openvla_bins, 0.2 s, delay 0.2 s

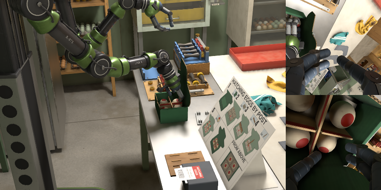R 160 3 1985, 20 57 80, -60 -58 56, 43, tips 0 -30 146, 12 29 146, -12 29 147. L 122 -324 1920, 66 71 25, 70 -70 15, 11, tips 0 15 145, 12 -14 147, -12 -14 147. Base. Camera 1051, -4 -87 -48

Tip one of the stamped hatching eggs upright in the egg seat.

128 127 127 127 128 127 88 128 127 128 128 128 128 128 129 128 128 128 128 128 128 128 23 128 128 128 128 128 128 128 128 128 128 128 128
